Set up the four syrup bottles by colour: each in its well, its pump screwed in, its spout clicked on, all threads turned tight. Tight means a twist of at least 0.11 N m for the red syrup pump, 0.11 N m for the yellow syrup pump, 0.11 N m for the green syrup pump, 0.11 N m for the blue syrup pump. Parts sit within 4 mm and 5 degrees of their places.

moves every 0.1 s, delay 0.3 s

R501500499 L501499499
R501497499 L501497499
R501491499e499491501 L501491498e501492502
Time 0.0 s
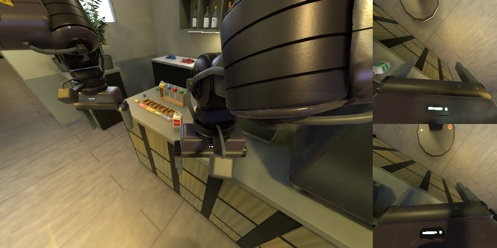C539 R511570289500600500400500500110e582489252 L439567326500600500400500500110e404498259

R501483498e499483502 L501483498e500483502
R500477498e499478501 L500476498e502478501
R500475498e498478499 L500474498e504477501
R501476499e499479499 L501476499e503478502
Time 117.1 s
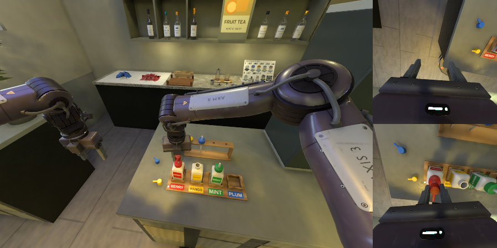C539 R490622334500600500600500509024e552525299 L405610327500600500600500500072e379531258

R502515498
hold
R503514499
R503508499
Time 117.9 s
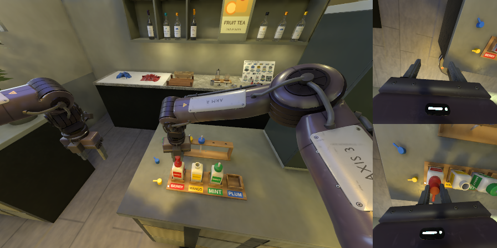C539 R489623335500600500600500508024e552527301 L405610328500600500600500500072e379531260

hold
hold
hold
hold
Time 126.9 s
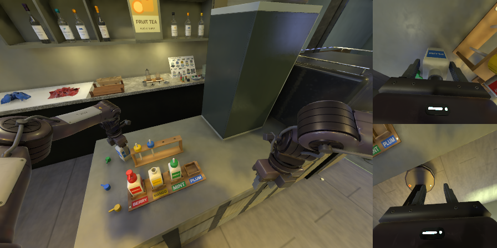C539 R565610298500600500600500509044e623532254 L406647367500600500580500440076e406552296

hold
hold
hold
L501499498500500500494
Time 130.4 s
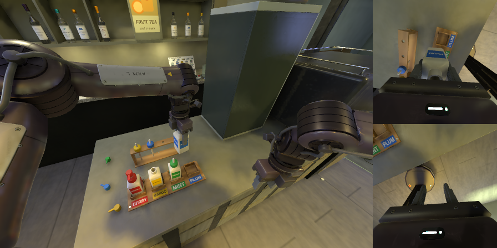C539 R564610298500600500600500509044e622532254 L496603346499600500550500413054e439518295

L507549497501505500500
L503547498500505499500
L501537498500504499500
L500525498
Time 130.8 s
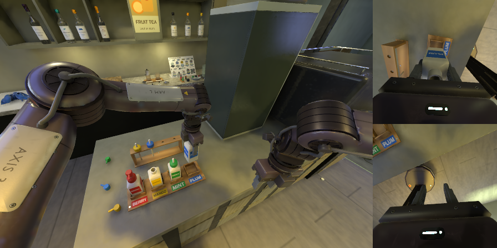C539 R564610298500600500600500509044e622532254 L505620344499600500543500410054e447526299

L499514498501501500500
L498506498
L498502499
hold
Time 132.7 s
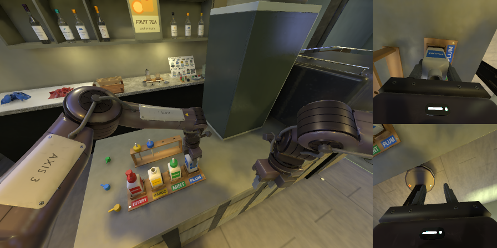C539 R564610298500600500600500509044e622532254 L506640343500600500538500408054e449538303

hold
hold
hold
hold
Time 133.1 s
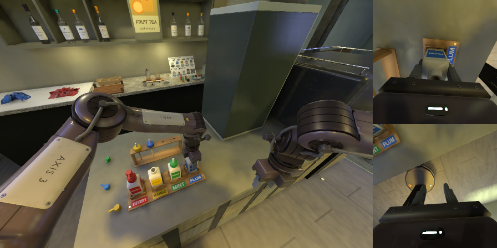C539 R564610298500600500600500509044e622532254 L506645343500600500538500408054e450542304

hold
hold
hold
L499489499
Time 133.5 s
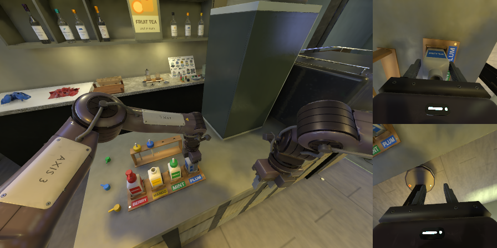C539 R564610298500600500600500509044e622532254 L506645343500600500538500408072e450542304

L499477499500499500482
L499464499500494500500
L498454498500486500500
L495449499500478500500
L491450500500471500500e493478493
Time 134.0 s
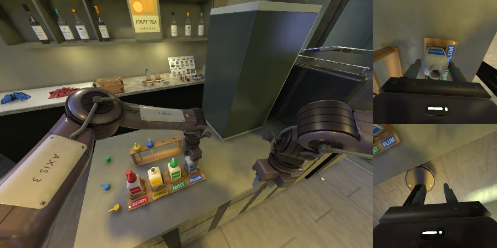C539 R564610298500600500600500509044e622532254 L506638343500600500540500408072e450539303

L484457502500469500500e491477491
L476467504500470500500e488479491
L465482506499472500500e480488494
L455494508500473500500
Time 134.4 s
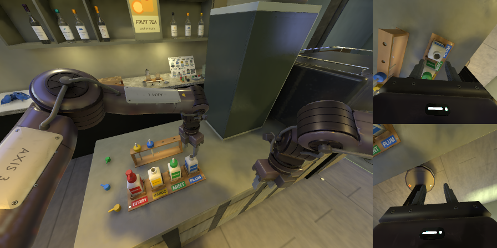C539 R564610298500600500600500509044e622532254 L503617344500600501570500429054e445529300

L449500509500472500500
L447500510500472500500e471499494
L447500509500472500500e474497492
L448499508500472500500
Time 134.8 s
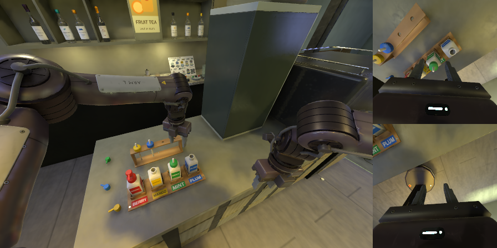C539 R564610298500600500600500509044e622532254 L487610348500600500594500465054e435523297

L448499509500472500500
L447499510500472500500
L447500510500472500500
L448501509500471500500
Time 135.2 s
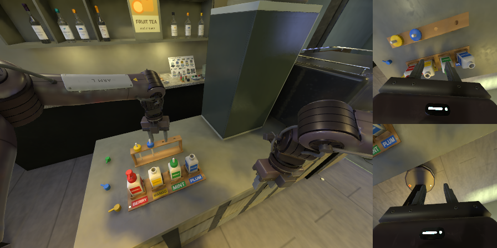C539 R564610298500600500600500509044e622532254 L464610352500600500600500509054e421523294

L453506508500471501500
L460513507500472501500
L475519504500476500500e495512503
L489521501500482500500
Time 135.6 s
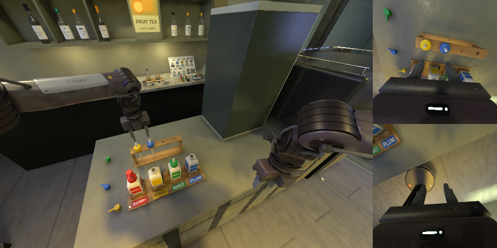C539 R565610298500600500600500509044e623532254 L441610357501600500586499551054e410526291

L497514499500490501500
L500506499
L501500499501499500500
hold
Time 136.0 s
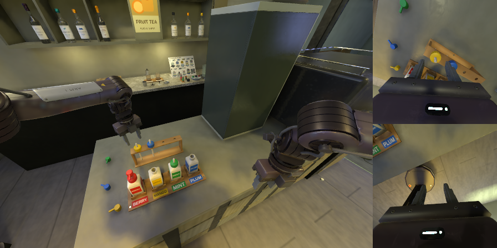C539 R565610298500600500600500509044e623532254 L432619359500600499565500576054e406531291

hold
hold
hold
L500500498
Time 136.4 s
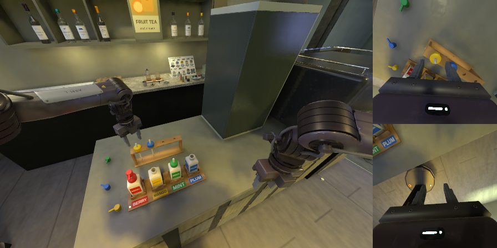C539 R564610298500600500600500509044e622532254 L432620359500600500563500577054e405532291

L500504498
L501512498
L501520498
L501526499
L501524499
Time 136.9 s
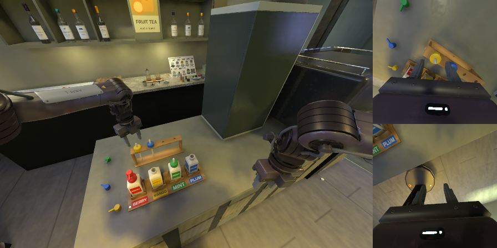C539 R564610298500600500600500509044e622532254 L432620359500600500564500577054e405533291

L500517499
L500509498
hold
hold
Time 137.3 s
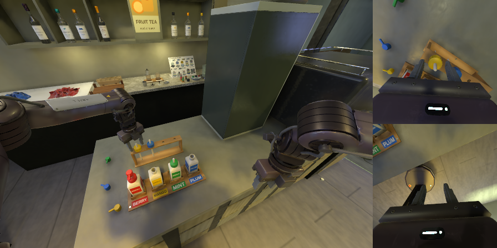C539 R565610298500600500600500509044e623532254 L433631359500600500564500577054e405538293

hold
L499499499500500500474
hold
hold
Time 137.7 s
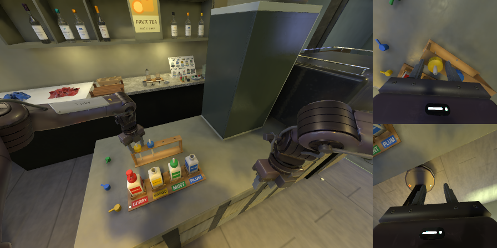C539 R565610298500600500600500509044e623532254 L433633359500600500564500577054e405539293

hold
hold
hold
hold
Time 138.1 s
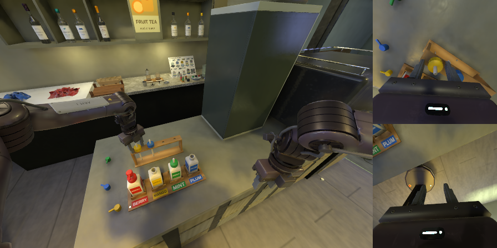C539 R565610298500600500600500509044e623532254 L433633359500600500564500577045e405539293

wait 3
L500500499
hold
hold
L500490498500493500500
L500479499500485500500
L500465499500476500500
L500455498500469500500e505480496
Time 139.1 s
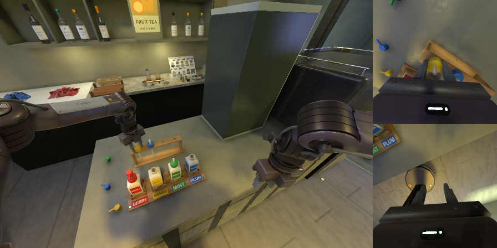C539 R565610298500600500600500509044e623532254 L433633359500600500564500577036e405539293

L500451498500466500500e510471495
L502452496500464500500e513469494
L509460488500461500500e509472491
L518470478499459500500e504475488
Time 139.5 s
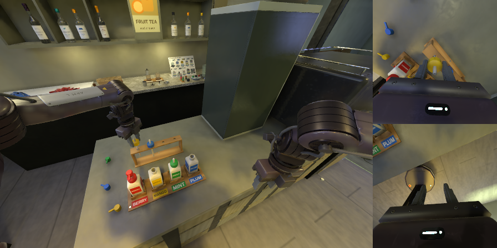C539 R565610298500600500600500509044e623532253 L433619359500600500534500594036e405533291

L526481468499458499500e498481487
L531490462500458499500e495486487
L533495460500459500500e496490490
L533498460499461500500e499492493
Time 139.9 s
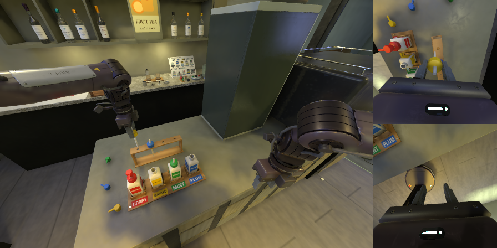C539 R564610298500600500600500509044e622532254 L437602354500600500476500597036e407520286

L532500461499463499500e499497496
L530502464500465499500e501496497
L522504473500471499500e503497500
L514506482499479499500e503501504
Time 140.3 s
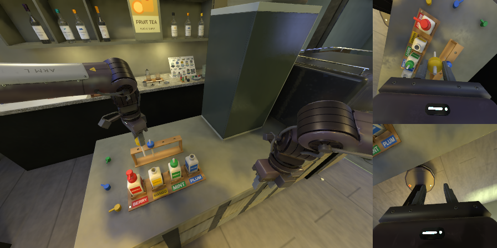C539 R565610298500600500600500509044e623532254 L451599338499600500424499565036e405515281

L507506491499489499500
L502503497
L499501499
hold
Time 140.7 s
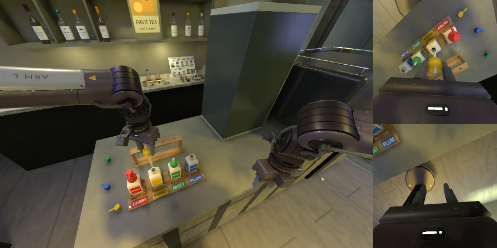C539 R564610298500600500600500509044e622532254 L461601326500600500404500527036e404514280

hold
hold
hold
hold
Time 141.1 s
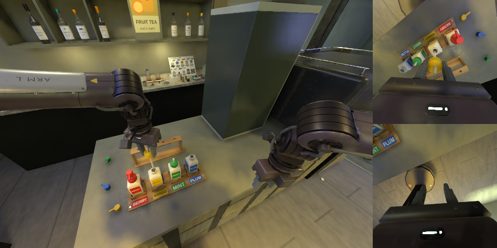C539 R564610298500600500600500509044e622532254 L462602325500600500403500524036e404515280

L499508498
L499518498
L499529498
L499536499
L499539499e504516513
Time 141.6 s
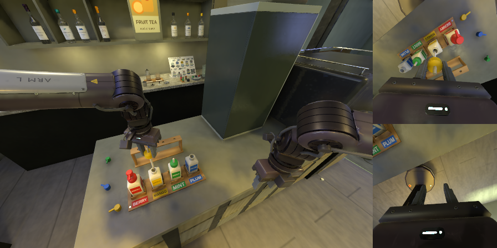C539 R564610298500600500600500509044e622532254 L462603325500600500403500524036e404515280

L499537499
L499528498e501517510
L499519498e497519508
L499511499e499514506
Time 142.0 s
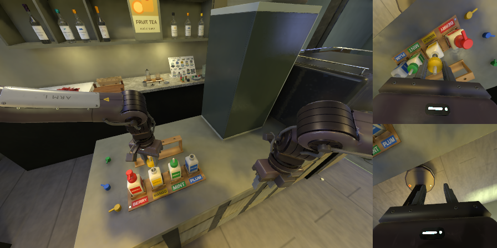C539 R564610298500600500600500509044e622532254 L462619325500600499403500524036e404522285

L499507499e503507505
L500503499e502503503
hold
hold
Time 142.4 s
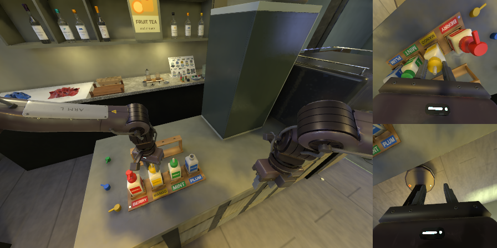C539 R564610298500600500600500509044e622532254 L462628325500600500403500524036e404528288

L499502499
L499505499500503500500
L499504499500522500500
L499502499500542500500
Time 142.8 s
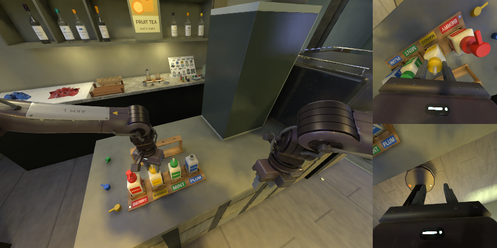C539 R564610298500600500600500509044e622532254 L462629325500600500403500524036e404529289

L499502499500550500500
L499502499500551500500e501498500
L499502499500552500500
L499502499500553500500e501501501
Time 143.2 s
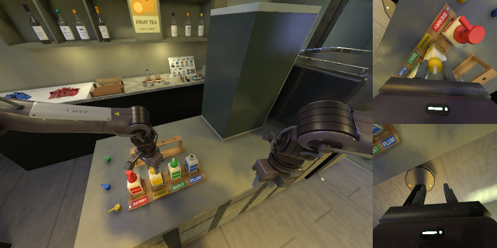C539 R564610298500600500600500509044e622532254 L462630325500600500421500562036e405529290

L499502499500552499500
L499502499500552499500e501501501
L499502499500553500500e499504502
L499502499500552500500
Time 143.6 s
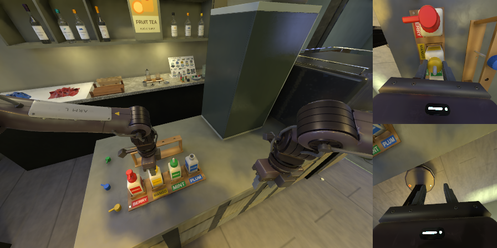C539 R564610298500600500600500509044e622532254 L462630326500600500488500599036e405527289

L499502499500552500500e502502502
L500502499500552500500
L500502499500552500500
L500502499500552500500e500504502
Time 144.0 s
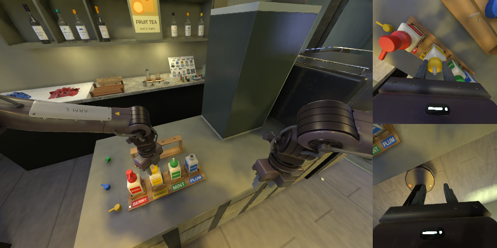C539 R564610298500600500600500509044e622532254 L462630326500600500562500579036e405527289

L500502499500553500500
L499502498500553499500
L499502498500552500500e500503502
L500502498500552500500
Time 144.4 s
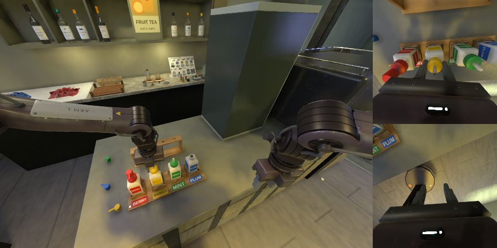C539 R564610298500600500600500509044e622532254 L462630326500600500599500512036e406527290

L500502498500552500500e500504502
L499502498500552500500
L499502498500552500500
L499502498500552500500e500503502
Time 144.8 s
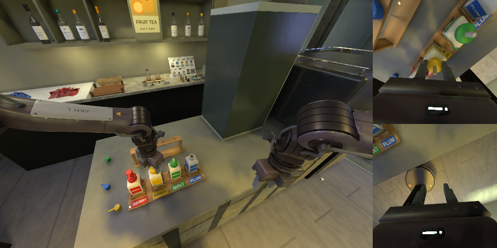C539 R564610298500600500600500509044e622532254 L462631326500600500578500437036e406527290

L499502498500552500500
L499502498500553500500e501502501
L499502498500553500500e501502501
L499502498500552500500
